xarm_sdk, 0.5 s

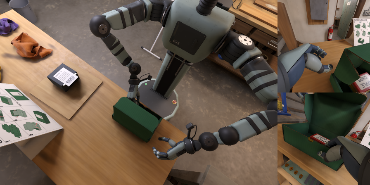R 419 -44 41, 16 57 -81, 97 4 22, 0, tips 15 34 102, 18 43 105, 4 41 105, -11 39 102. L 573 151 168, 1 -78 -62, -100 -1 0, 36, tips 13 -15 104, 17 -64 105, 4 -64 105, -11 -64 102. Base. Camera 718 62 805, -42 -17 -89, -55 83 11
right.set_servo_cartesian([419.3, -43.7, 41.2, 164.5, -33.1, 101.1])
right.set_gripper_position(0)
right.move_thumb(15.2, 33.6, 102.3)
right.move_index(17.8, 42.8, 104.7)
right.move_middle(4.5, 41.1, 104.6)
right.move_ring(-10.7, 39.2, 102.1)
left.set_servo_cartesian([573.4, 151.0, 168.3, -179.6, -51.6, -89.6])
left.set_gripper_position(375)
left.move_thumb(12.7, -15.4, 104.2)
left.move_index(17.3, -63.6, 104.9)
left.move_middle(3.7, -63.5, 105.2)
left.move_ring(-10.7, -63.8, 102.2)
base.move(0.0, 0.0, 0.0)

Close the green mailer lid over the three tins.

right.set_servo_cartesian([418.0, -44.5, 31.8, 165.4, -32.7, 100.7])
right.move_thumb(18.5, 66.9, 80.7)
right.move_index(15.5, 22.0, 92.4)
right.move_middle(4.8, 28.7, 97.6)
right.move_ring(-9.0, 33.4, 98.7)
left.set_servo_cartesian([612.4, 128.5, 193.1, -170.3, -38.6, -116.9])
left.set_gripper_position(378)
left.move_thumb(13.0, -14.8, 104.8)
left.move_index(17.3, -63.2, 104.7)
left.move_middle(3.9, -63.3, 105.3)
left.move_ring(-10.7, -63.6, 102.2)
